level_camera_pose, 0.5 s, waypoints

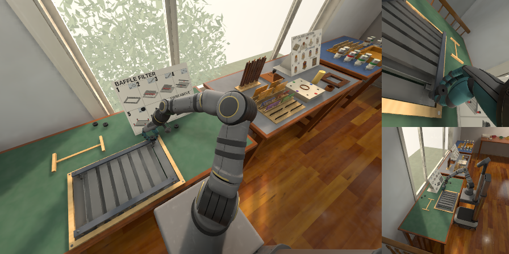R -200 596 438, 0 100 0, -99 0 -10, 24, tips 13 21 105, 20 56 106, 6 58 105. Base. Camera 650, 0 76 65, 100 0 0
R450649359500600500401500490024t500500500i500500500m500500500 B500500500

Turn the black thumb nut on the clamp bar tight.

R450649359500600500400500499037t500492500i500508500m500507500
